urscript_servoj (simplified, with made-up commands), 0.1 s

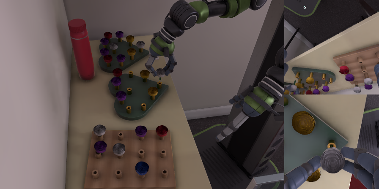R joints -5 -34 133 -11 -60 -163, 314 -219 102, 0 0 -100, -98 18 0, 27, tips 0 -22 145, 12 22 146, -12 22 146. L joints -28 -42 143 -25 -62 -109, 297 118 166, 21 -37 -91, 86 50 0, 126, tips 0 75 145, 12 -74 147, -12 -74 147. Torso joints 680. Base. Camera 746 409 744, -34 -61 -71, -87 49 0
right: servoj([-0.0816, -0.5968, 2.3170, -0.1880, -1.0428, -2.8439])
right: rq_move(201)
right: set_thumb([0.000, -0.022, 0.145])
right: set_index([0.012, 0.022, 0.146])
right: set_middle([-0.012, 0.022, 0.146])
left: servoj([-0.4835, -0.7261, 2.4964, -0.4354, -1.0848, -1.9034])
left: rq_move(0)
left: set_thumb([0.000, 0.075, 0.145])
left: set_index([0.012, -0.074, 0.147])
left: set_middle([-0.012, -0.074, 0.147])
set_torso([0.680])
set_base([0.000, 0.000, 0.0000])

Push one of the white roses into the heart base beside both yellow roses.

right: servoj([-0.0772, -0.5967, 2.3098, -0.1876, -1.0382, -2.8502])
right: rq_move(231)
right: set_thumb([0.000, -0.019, 0.144])
right: set_index([0.012, 0.019, 0.145])
right: set_middle([-0.012, 0.018, 0.145])
set_base([0.000, 0.000, -0.0001])
